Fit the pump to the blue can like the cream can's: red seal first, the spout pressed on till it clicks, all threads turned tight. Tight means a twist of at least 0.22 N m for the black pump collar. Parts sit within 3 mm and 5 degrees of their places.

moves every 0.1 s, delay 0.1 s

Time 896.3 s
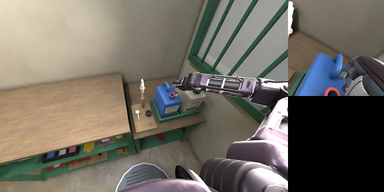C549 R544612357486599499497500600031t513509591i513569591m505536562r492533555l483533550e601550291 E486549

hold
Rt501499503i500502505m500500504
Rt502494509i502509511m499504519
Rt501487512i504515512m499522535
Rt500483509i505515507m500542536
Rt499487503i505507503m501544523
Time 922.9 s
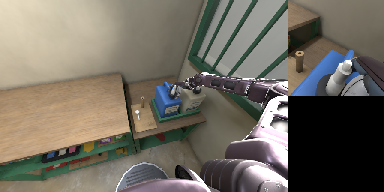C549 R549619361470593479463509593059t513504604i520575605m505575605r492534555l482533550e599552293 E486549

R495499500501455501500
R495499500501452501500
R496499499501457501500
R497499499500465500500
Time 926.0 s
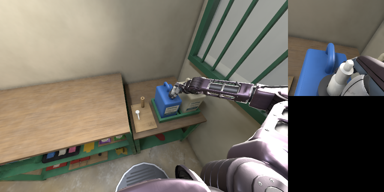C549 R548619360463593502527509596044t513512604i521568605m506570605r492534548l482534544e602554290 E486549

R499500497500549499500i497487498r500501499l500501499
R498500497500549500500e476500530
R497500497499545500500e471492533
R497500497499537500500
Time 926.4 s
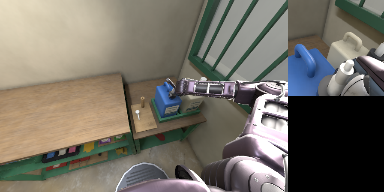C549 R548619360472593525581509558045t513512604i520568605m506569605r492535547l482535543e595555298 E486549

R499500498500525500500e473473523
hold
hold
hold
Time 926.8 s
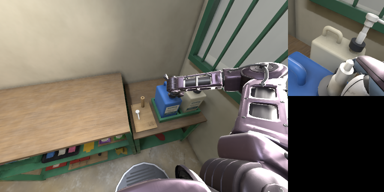C549 R548618360481593532594508532045t513512604i520568605m506569605r492535547l482535543e586547308 E486549

R500499499499500500500t501517498i499491500m500491499
Rt500505500i500498500m500498500
R500499499500499500500t500499500i500502500m500501500
R500500499500496500500t500497500i500504500m500504500
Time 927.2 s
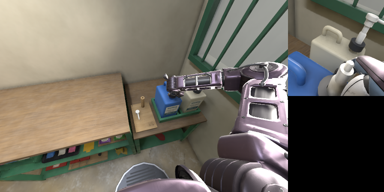C549 R548618360481593531594508532046t513510605i520568605m506569605r492535547l482535543e585547308 E486549

R500500499500487500500t500495500i500505500m500506500
R500499500500476500500t499493500i500506500m500507500r500498502l500500502
R501499500500464501500t499495500i500503500m500502500r500499505l500498504
R501499500500456501500t499498500l501498505e533512467
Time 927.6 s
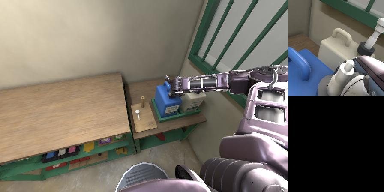C549 R548619360474593525584509554059t513504605i520575605m506576605r492534548l482535544e589547304 E486549

R501499500500452500500t500501500r500500503l500499503
R501499501501452500500r499501503l500500502
R499499502501455501500e513505482
R499499502500459501500r500500502l500500501
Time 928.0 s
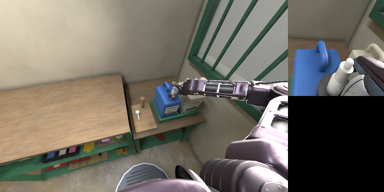C549 R548620360464593504533509594059t513504605i520575605m506575605r492534553l482534548e600552293 E486549

R500499502500463500500l500500501
R500498503501465500500r500500501
R499499502501466500500r500500501
R498500501501465500500
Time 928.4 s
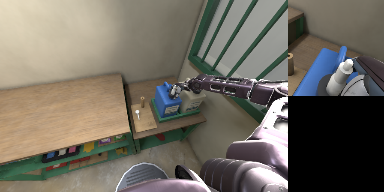C549 R548619361466593487489510599058t513504605i520575605m506575605r492534554l481534549e601551291 E486549

R497500500500462500500
R497499500500458501500
R496498501501454501500
R496498500501453501500
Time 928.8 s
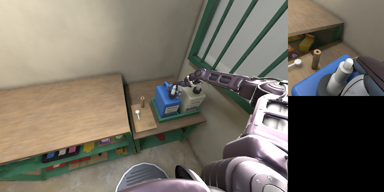C549 R548619361479593470434509575058t513504605i520575605m506575605r492534555l481534549e596555298 E486549

R496499500501459501500
R497500499500468500500
R499499499500482499500
hold
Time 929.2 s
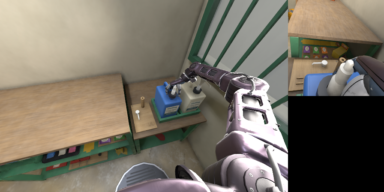C549 R548619361496593463405508531058t513504605i520575605m506575605r492534555l481534549e584559308 E486549

hold
hold
Ri500499500m500499500l501499501
R499500499t500504500i500495500m500495500
hold
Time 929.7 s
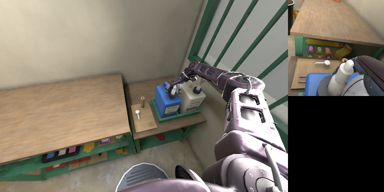C549 R548619361497593463405508529058t513504605i520574605m506574605r492534555l482533550e582560310 E486549

Rt500504500i500495500m500495500
Rt500504500i500495500m499500500
Rt500504500i500499500
Rt500504500i499500500m500501500
Rt500504500i499497500m500497500
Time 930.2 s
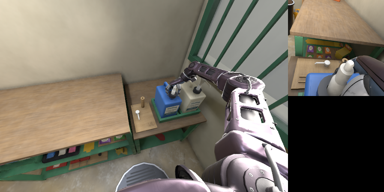C549 R548619361497593463405509529049t513509605i520570605m505572605r492534555l482533550e582560310 E486549

Rt500512499i499492500m500492499r500500498l500500498
Rt501520497i499487499m500488498
Rt501522496i499487498r500500498l501500498
R500499499500507500500t502523496i499486498m500488498r500500498l501500498
R501499499500519500500t502523495r500500498
R502499498500532500500r500500498l500500498
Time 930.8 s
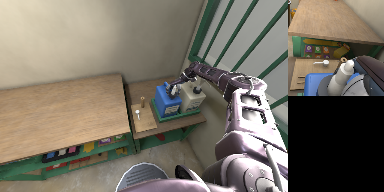C549 R548619361495593463407509535045t513511605i521568605m505569605r492534552l483533547e583560309 E486549

R502499498500542500500r500500498l500500498
R502500498500546499500e531487469
R502500497500546499500r500500498l500500498
R502500497500543500500
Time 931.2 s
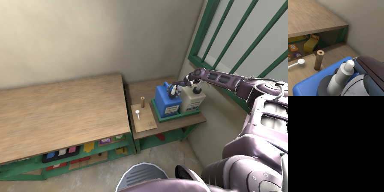C549 R548620361477593472441509580045t513511604i521568605m506569605r492534550l482533545e595557299 E486549

R501500497500539501500
R500500496500536500500m499488497r500501498l500501499
R500500496500535500500
R500500496500537500500
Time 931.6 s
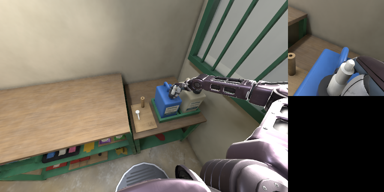C549 R548620360465593489491509599045t513512604i521568605m505570605r492534548l482533544e601553291 E486549

R500500496499540500500
R500500497500544500500
R499499497500548500500r499501499l500501500
R499499497500549500500
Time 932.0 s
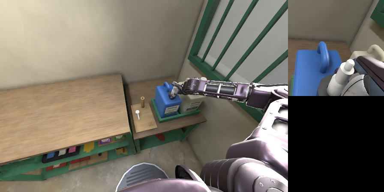C549 R548620360464593510546509588045t513511604i521568605m505569605r492535548l482534543e601554291 E486549

R498500497500549499500
R497500497499543500500e471492532
R497500497499534500500
R499499498500520500500e476474520
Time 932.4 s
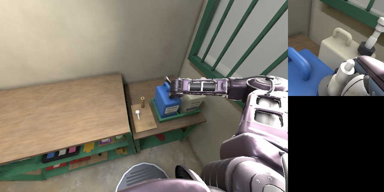C549 R548620360477593529590509543045t513511604i521568605m505569605r491536547l482535543e591555303 E486549

hold
R500499498500502500500
hold
hold
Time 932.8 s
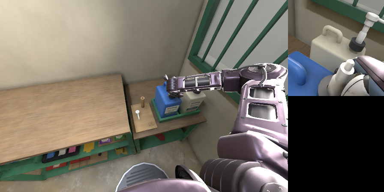C549 R548620360481593532594508532045t513511604i521568605m505569605r491536547l482535543e585548308 E486549

Rt501513498i499493499m500494499
R500499499499499500500t500501500i500499500m500499500
Rt500498500i500502500m500502500
R500499499500496500500t500496500i500504500m500504500
R500499499501487500500t500493500i500507500m500507500r500500501l500500501
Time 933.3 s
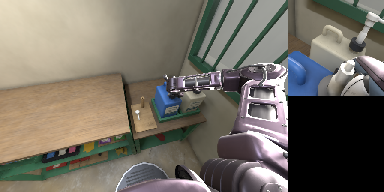C549 R548620360481593531594509533049t513509604i521570605m505571605r491536547l482535543e585548308 E486549

R500499499500476500500t499494500i499505500r500499503
R500499500500465501500t499497500m500501500l501498504
R500499501500456501500r500499505l500499503e533513467
R501499501501452500500t500501500l501498503
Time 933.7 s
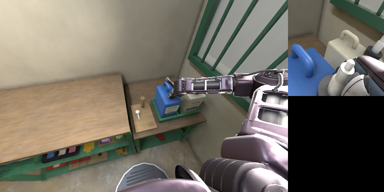C549 R548620360472593523580509560060t513503605i520575606m505576605r491535549l482534545e592548302 E486549

R502499501501451500500r500500503l501499502
R500499501500455500500l501499502
R499499502500460500500r500500502
R499499502500463501500l500500501
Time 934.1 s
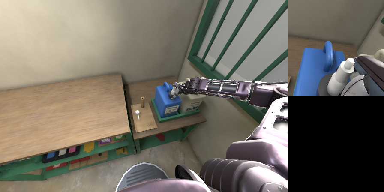C549 R548620360464593498519510598059t513504604i520575605m505575605r491534554l482532548e601552292 E486549

R500498503501465501500l500500501e500504502
R500499502501466500500r500500501
R499500501501465500500
R497499501501462500500l500501501
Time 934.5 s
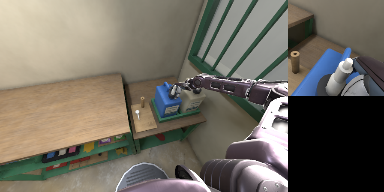C549 R548620361468593481471509595059t513504604i520575605m505575605r491534555l482532550e600552292 E486549

R496499500500458500500
R495499500500454501500
R496499500500453501500
R497499500501459501500
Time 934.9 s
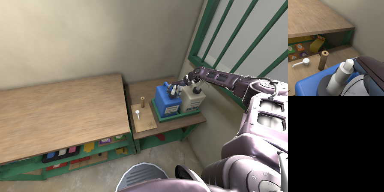C549 R548620361484593467422509562059t513504604i520575605m505575605r491534555l482533550e593557300 E486549

R497499499501468500500
R498499498500482500500
hold
hold
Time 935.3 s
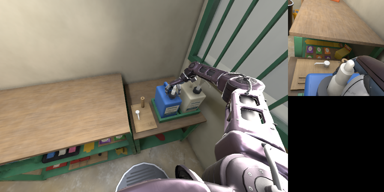C549 R548620361496593463405508530059t513504604i520575605m505575605r491534555l482533550e583560309 E486549

hold
hold
Rt500505500i500496500m500495500
hold
R500499499t500505500i500496500m500495500
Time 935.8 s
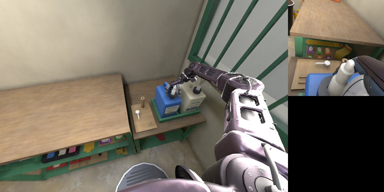C549 R548620361496593463405508530054t513506605i520573605m505572605r491534555l482533550e582560310 E486549

Rt500504500i500496500m500498500
Rt500504500i500496500m501500500
Rt500499500i500495500
Rt500504500i500498500m500497500
Rt501513499i499495500m500492499r500500498l500500498
Rt501522496i499491499m499489498l501500498
Rt502523496i499489499m500489498r500500498
R499499499501502500500t502523495i499487498m500487497r500500498l501500498
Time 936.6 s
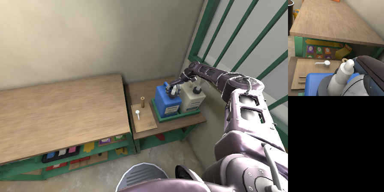C549 R548620361496593463405508530046t513511605i520569606m505570605r491534554l482533549e582560310 E486549

R500499499500512499500r500500498
R501499499500525499500r500500498l500500498
R502500498500538500500r500500498l500500498e532490473
R502500498500545500500
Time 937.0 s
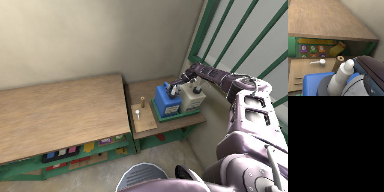C549 R548620361493593464409509540045t513511604i520568605m505569605r491534552l482533547e587560306 E486549

R502500497500546499500r500500498l500500498
R502500497500544499500
R501500497500541500500r500501498l500501498
R501500497500537500500
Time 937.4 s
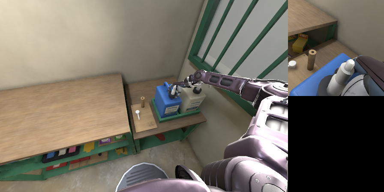C549 R548620361473593476454509589045t513511604i520568605m506570605r492534550l482533545e598555295 E486549

R500500497500534500500
R500500497500535500500r500501499l500501499
R500500497500538500500
R499500497500542499500
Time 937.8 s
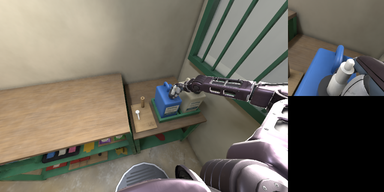C549 R548620360464593491497509600045t513511604i520568605m506570605r492535548l482534544e602553290 E486549

R499500497500546499500
R499500497500548500500
R498500497500550500500
R498500498499546500500e473499531
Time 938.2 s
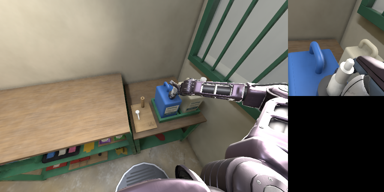C549 R548620360466593516561509579045t513511604i520568605m506570605r492536548l482535543e598555295 E486549

R497500498499538500500
R498499498499528499500
R499499499500515499500t503523496r500501499e479475517
R500499499
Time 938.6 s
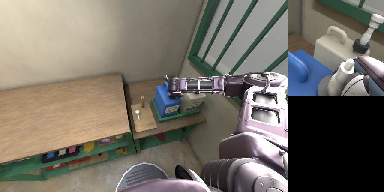C549 R548620360479593531593509536045t513511604i520568605m506569605r492536548l482535543e587551306 E486549

hold
hold
Rt502519497i499491499m499491498
R499499499500499500500t501508500i500497500m500497500
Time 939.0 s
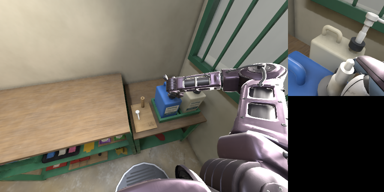C549 R548620360481593532594508532045t513511605i520568605m505569605r492536547l482535543e585547308 E486549

Rt500499500i500501500m500501500
R499499499500496500500t500497500i500503500m501503500
R500499500500487500500t500496500i500505500m500505500
R501499500500476500500t499493500i500507500m500507500r500500501l500500501
